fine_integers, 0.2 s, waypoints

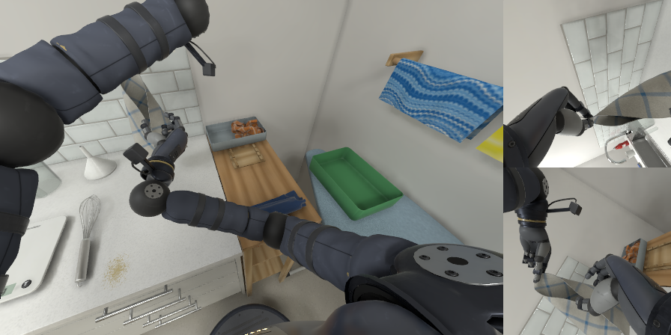R 599 63 1199, 91 36 20, 36 -93 0, 25, tips 15 19 124, 15 74 126, 6 44 74, -10 40 66, -22 39 60. L 680 93 1310, 7 89 -44, -100 8 0, 0, tips 13 -41 125, 17 -51 125, 6 -45 63, -10 -43 56, -22 -42 51. Base. Head -20 46. Camera 126 -28 1442, 66 -24 -72, -34 -94 0
59865,6259,119885,-17972,-3353,-21901,2479,1513,1914,12418,1525,7432,12566,645,4354,7425,-984,4008,6589,-2168,3907,5954,67966,9266,130983,-14624,15910,9152,0,1290,-4135,12450,1732,-5052,12543,638,-4477,6283,-1014,-4332,5572,-2192,-4177,5072,0,0,0,-3503,7975

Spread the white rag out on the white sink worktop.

61811,6797,121306,-18162,-3686,-21433,2455,1505,1938,12416,1524,7498,12569,644,4358,7439,-989,4005,6546,-2149,3908,5960,67942,9257,130950,-14591,15830,9190,0,1789,-6608,11374,2121,-2632,11358,640,-4464,6309,-1019,-4299,5570,-2118,-4091,5138,2,0,0,-3505,7974
